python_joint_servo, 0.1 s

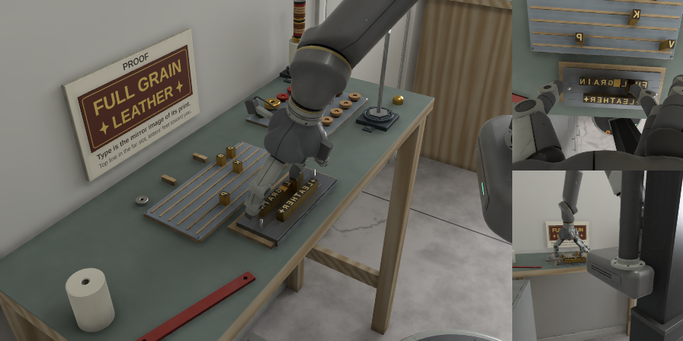R joints -60 20 -47 131 6 24 109, 513 88 63, 29 -10 -95, -34 -94 0, 120, tips 0 -73 176, 30 125 157, 0 70 178, -30 123 159. Torso joints 803. Base. Camera 333 833 631, 23 -79 -57, -97 -26 -3
arm.servo_j([-1.040, 0.353, -0.813, 2.288, 0.112, 0.410, 1.911])
arm.gripper.move(0.120)
arm.move_thumb(0.000, -0.073, 0.176)
arm.move_index(0.030, 0.125, 0.157)
arm.move_middle(0.000, 0.070, 0.178)
arm.move_ring(-0.030, 0.123, 0.159)
torso.move(0.803)
base.move(0.000, 0.000, 0.000)

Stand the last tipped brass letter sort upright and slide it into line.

arm.servo_j([-1.025, 0.345, -0.801, 2.292, 0.125, 0.402, 1.901])
arm.gripper.move(0.118)
arm.move_thumb(0.000, -0.072, 0.175)
arm.move_middle(0.000, 0.069, 0.179)
arm.move_ring(-0.030, 0.125, 0.156)
